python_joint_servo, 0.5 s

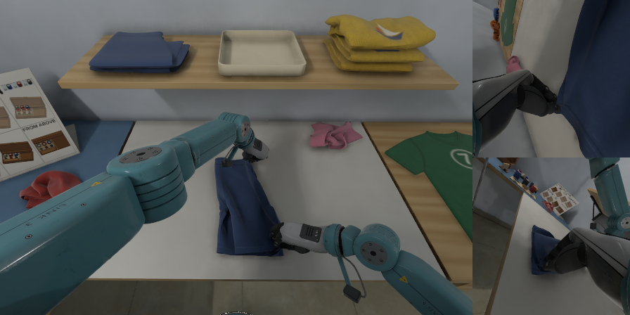R joints -5 39 -26 121 -120 45 141, 321 -111 38, 13 27 -95, 41 86 30, 0, tips 12 39 125, 18 52 126, 4 54 127. L joints 71 -17 -81 14 79 -42 -70, 610 -44 34, 39 26 -89, -6 97 25, 0, tips 14 -38 125, 23 -50 125, 3 -50 126. Torso joints 353. Base. Head 0 50. Camera 130 -1 605, 65 0 -76, 0 -100 0
right.servo_j([-0.080, 0.681, -0.450, 2.113, -2.095, 0.779, 2.458])
right.gripper.move(0.000)
right.move_thumb(0.012, 0.039, 0.125)
right.move_index(0.018, 0.052, 0.126)
right.move_middle(0.004, 0.054, 0.127)
left.servo_j([1.231, -0.295, -1.413, 0.249, 1.383, -0.727, -1.230])
left.gripper.move(0.000)
left.move_thumb(0.014, -0.038, 0.125)
left.move_index(0.023, -0.050, 0.125)
left.move_middle(0.003, -0.050, 0.126)
torso.move(0.353)
base.move(0.000, 0.000, 0.000)
head.move(-0.001, 0.867)

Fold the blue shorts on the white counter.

right.servo_j([-0.089, 0.688, -0.451, 2.095, -2.073, 0.765, 2.433])
right.move_thumb(0.017, 0.062, 0.116)
right.move_index(0.019, 0.036, 0.120)
right.move_middle(0.005, 0.043, 0.122)
left.servo_j([1.230, -0.311, -1.427, 0.211, 1.404, -0.712, -1.258])
left.move_thumb(0.017, -0.063, 0.116)
left.move_index(0.019, -0.034, 0.119)
left.move_middle(0.004, -0.043, 0.122)
head.move(-0.001, 0.864)
